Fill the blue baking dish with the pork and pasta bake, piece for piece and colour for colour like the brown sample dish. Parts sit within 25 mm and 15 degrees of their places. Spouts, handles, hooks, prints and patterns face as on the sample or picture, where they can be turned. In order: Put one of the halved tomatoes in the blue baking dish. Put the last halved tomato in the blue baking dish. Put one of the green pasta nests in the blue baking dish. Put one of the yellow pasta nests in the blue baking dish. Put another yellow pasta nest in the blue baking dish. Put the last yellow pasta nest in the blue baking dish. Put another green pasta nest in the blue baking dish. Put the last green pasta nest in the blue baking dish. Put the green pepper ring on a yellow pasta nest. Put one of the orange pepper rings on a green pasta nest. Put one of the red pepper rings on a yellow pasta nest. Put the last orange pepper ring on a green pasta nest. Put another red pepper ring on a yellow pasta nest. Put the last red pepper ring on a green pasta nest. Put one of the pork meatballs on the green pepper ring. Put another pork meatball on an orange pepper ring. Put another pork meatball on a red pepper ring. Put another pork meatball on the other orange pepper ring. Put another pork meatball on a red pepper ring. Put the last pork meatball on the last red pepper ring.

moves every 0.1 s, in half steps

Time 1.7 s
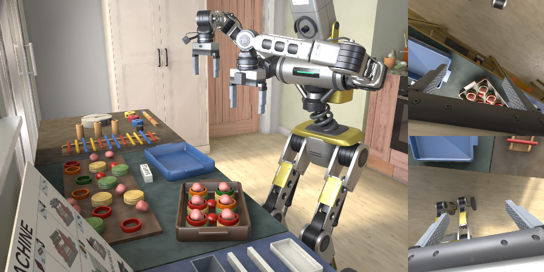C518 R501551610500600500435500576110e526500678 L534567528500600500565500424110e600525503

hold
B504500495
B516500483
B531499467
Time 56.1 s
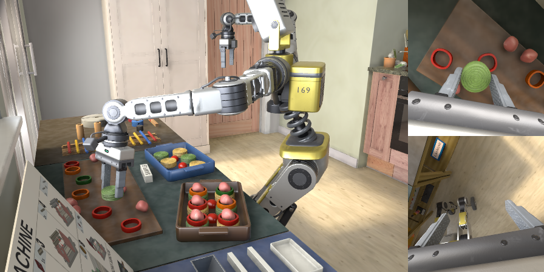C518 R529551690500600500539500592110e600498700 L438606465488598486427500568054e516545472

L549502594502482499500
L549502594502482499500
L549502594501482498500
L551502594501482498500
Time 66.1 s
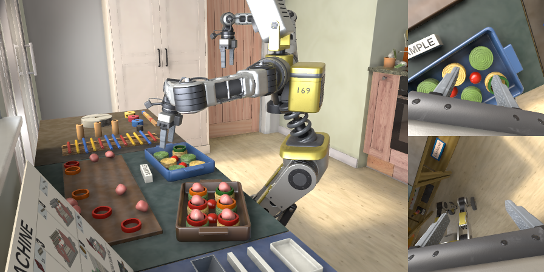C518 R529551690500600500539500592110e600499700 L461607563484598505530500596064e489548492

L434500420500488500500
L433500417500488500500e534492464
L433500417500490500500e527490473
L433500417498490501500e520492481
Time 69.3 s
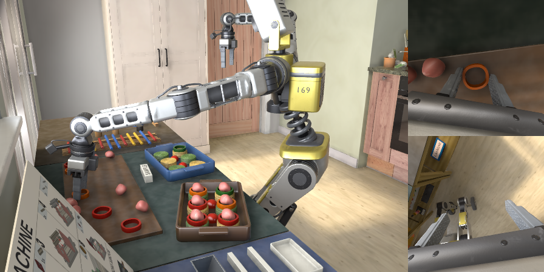C518 R529551690500600500539500592110e600498700 L404620491483599499496500600051e484554500

L500500500500500500497
hold
L500500500500500500497
hold
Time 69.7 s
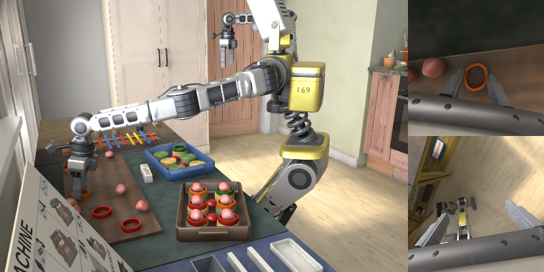C518 R529551690500600500539500592110e600498700 L404620491483599499496500600045e484554500

L500500500500500500497
hold
hold
L505470506500498500500
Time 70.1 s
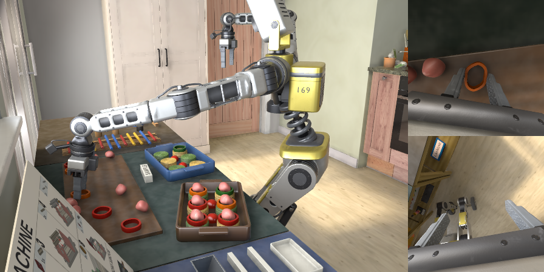C518 R529551690500600500539500592110e600498700 L404620491483599499496500600043e484554500

L513442512500496500500
L532438526499490502500e534464443
L548452541500484500500e542468442
L564470552500480500500
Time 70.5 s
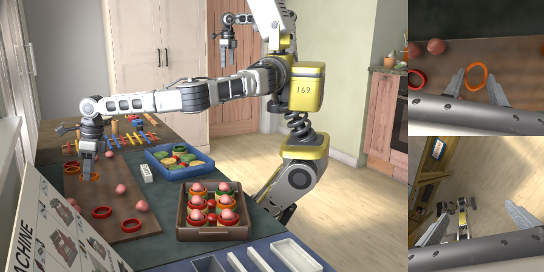C518 R529551690500600500539500592110e600498700 L412608498482598497487500599043e491548490

L574484561500478500500
L580496568501476498500
L580500569502476499500
L580502569502476499500
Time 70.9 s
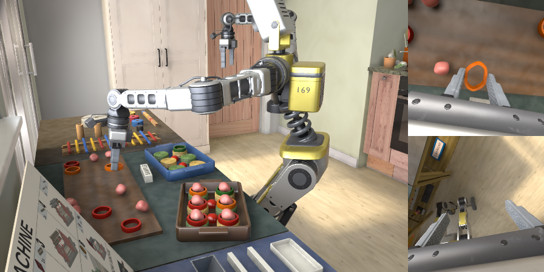C518 R529551690500600500539500592110e600498700 L429607512483598495470500595043e500546481

L580500568501476498500
L580500569501476498500
L580502569501476498500
L580502568501476498500
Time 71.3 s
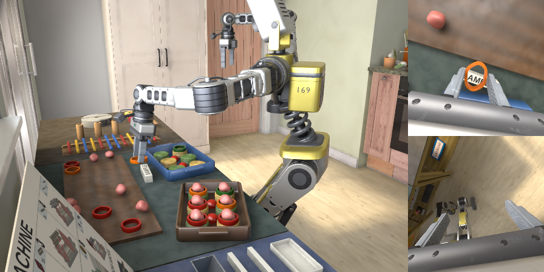C518 R529551690500600500539500592110e600498700 L443607525484598492455500590043e503546479

L580502569500476500500
L578500569500476500500
L578500569501476498500e473498519
L578500567501476498500e469498526
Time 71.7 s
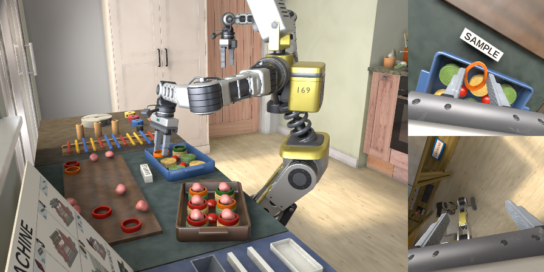C518 R529551690500600500539500592110e600498700 L462607542486598489439500579043e500546482

L580500568501476498500e463502533
L580508569502476499500e458508542
L578516567500476500500e451510552
L563526554500480500500e458514550
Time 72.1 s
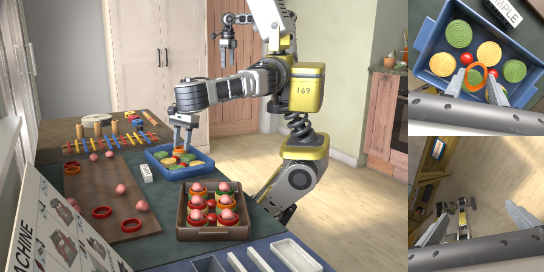C518 R529551690500600500539500592110e600499699 L479609557488598487426500568043e490548491

L542538535501486498500e473520536
L522538519
L507530506
L500516500
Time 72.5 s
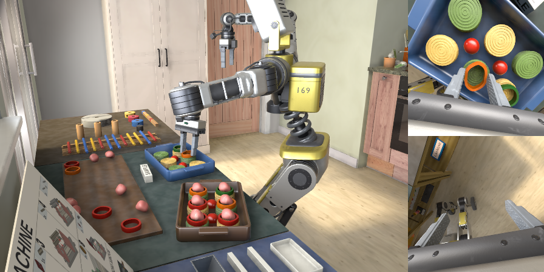C518 R529551690500600500539500592110e600499700 L483616560489598486423501564043e486551496

L500506500
hold
hold
L500500500500500500521
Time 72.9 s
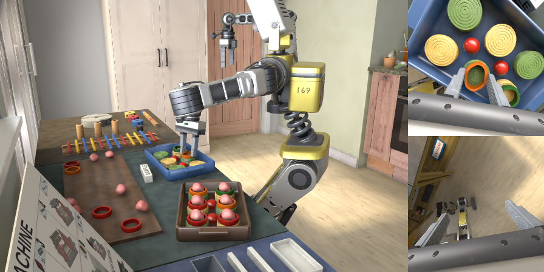C518 R529551690500600500539500592110e600499700 L483617560489598486423500564049e486552496

hold
hold
hold
hold
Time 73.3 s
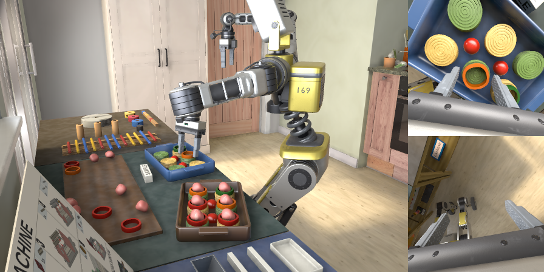C518 R529551690500600500539500592110e600499700 L483617560489598486423500564064e486552496

hold
L494474484502500501500
L489452466502502499500
L482458434505506497500
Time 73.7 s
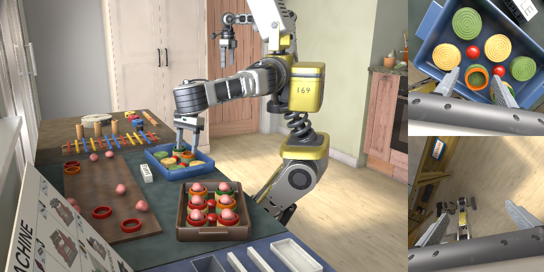C518 R529551690500600500539500592110e600499700 L482610555489599488424500565064e490549492

L475478409506510493500
L471492395506512493500
L469498395506512493500
L471500395506512493500
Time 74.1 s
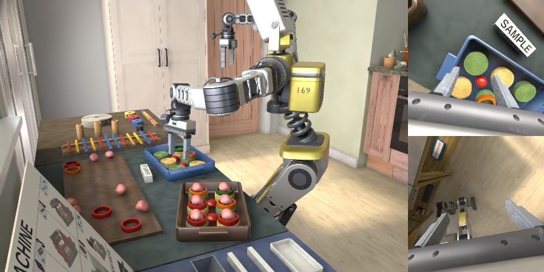C518 R529551690500600500539500592110e600499700 L476608533494600494430500571064e510546474

L471500395506512493500
L471500395504512493500
L471500395504512493500
L471502395504512493500
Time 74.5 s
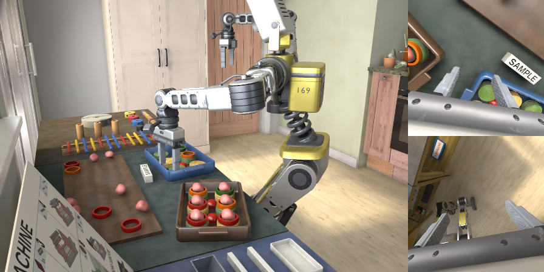C518 R529551690500600500539500592110e600499700 L470608513498600498435500576064e526543468

L469500395506512493500e528500490
L468500397506512493500e516506494
L470500397504512493500
L472500396504512493500
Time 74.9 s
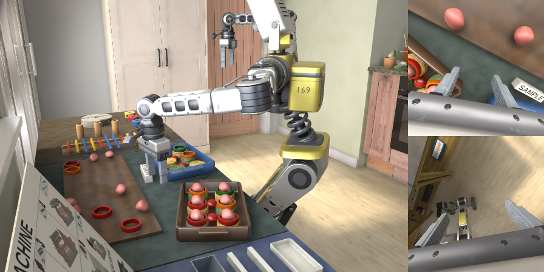C518 R529551690500600500539500592110e600498700 L463608487504600503443500582064e530543467

L471498395504512493500
L469498395504512493500
L471500395502512492500
L472500398502512492500
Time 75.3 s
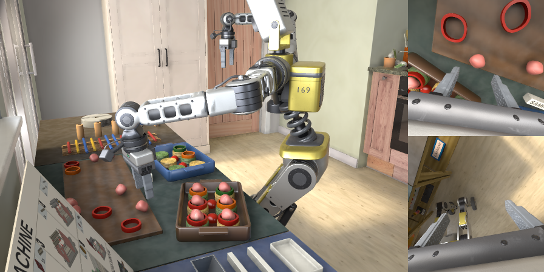C518 R529551690500600500539500592110e600498700 L457608465510599507450500586064e524544468

L471500402502512492500
L475508415502510492500
L479518431502508494500
L486516456
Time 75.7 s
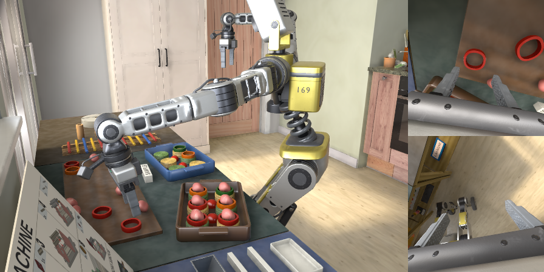C518 R529551690500600500539500592110e600498700 L453610448515598509455499589064e509546475

L494506484
hold
hold
L498532499498500499497
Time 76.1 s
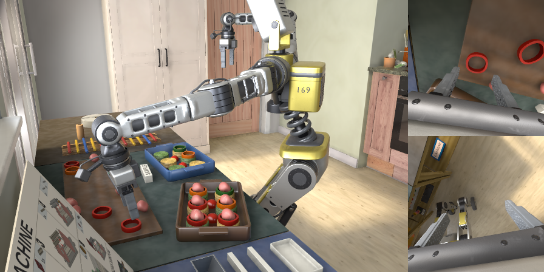C518 R529551690500600500539500592110e600498700 L452611447515598508456500590064e507547476

L498558499500500500496
L498552499500500500500
L499528498500500500497
hold
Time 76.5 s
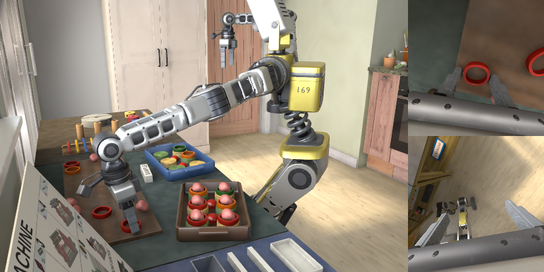C518 R529551690500600500539500592110e600498700 L452620447516598508456500590057e504550479

L500502500500500500497
hold
L500500500500500500497
hold
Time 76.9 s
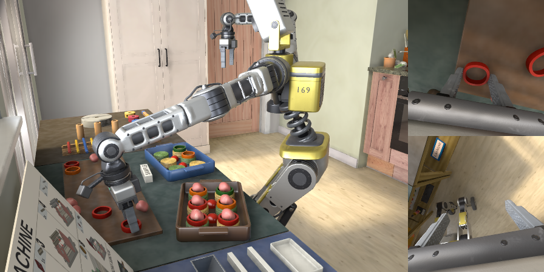C518 R529551690500600500539500592110e600498700 L452620447516598508456500590051e503550479

L500500500500500500497
hold
L500500500500500500497
L499496502
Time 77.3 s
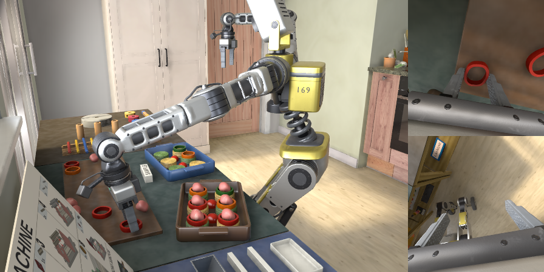C518 R529551690500600500539500592110e600498700 L452620447516598508456500590045e503550479

L502470507
L508444515500502500500
L518442537499510502500
L526452560500518500500
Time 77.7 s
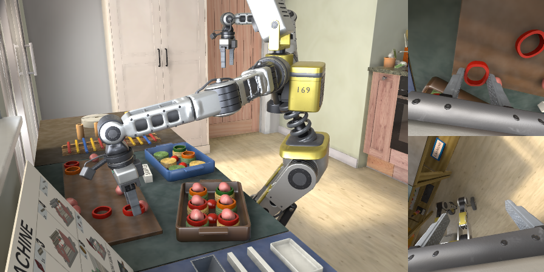C518 R529551690500600500539500592110e600498700 L454611451515599507459500591045e511546474

L534468577500522500500
L538484589500522500500e558492473
L543496594501524498500e550498479
L542500596502524499500e538500486
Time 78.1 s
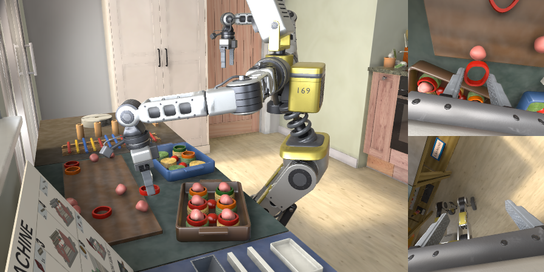C518 R529551690500600500539500592110e600499699 L463607471516599503477501597045e524544468

L542500596502524499500e530498490
L542502596501524498500e521500492
L542502596501524498500
L542502596502522499500
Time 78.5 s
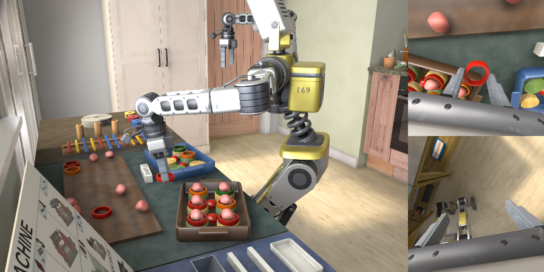C518 R529551690500600500539500592110e600498700 L471607492517599500494501600045e529544467

L542502596502522499500
L542502598501524498500
L542500598501524498500
L542500596502524499500
